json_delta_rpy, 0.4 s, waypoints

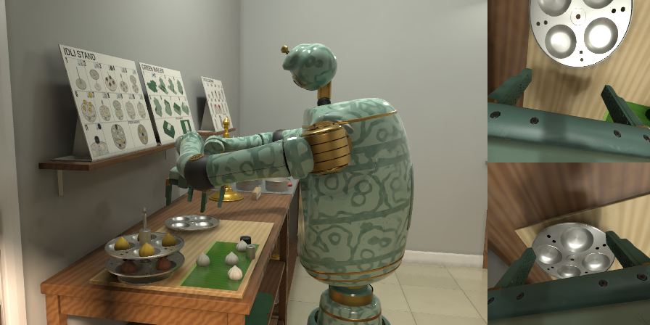R 532 -289 84, 13 18 -97, -99 7 -12, 110. L 537 -93 116, 14 -16 -98, -99 0 -14, 110. Base. Camera 73 1203 448, 20 -97 -14, -98 -20 1

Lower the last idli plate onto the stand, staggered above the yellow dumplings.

{"right": {"position": {"x": -2.7, "y": -13.4, "z": -29.2}, "rotation": {"roll": -1.6, "pitch": -1.8, "yaw": 3.7}}, "left": {"position": {"x": -0.4, "y": -18.3, "z": -61.9}, "rotation": {"roll": -0.2, "pitch": -0.3, "yaw": 0.0}}, "base": {"forward": -0.1, "left": 0.0, "turn_left": 0.0}}
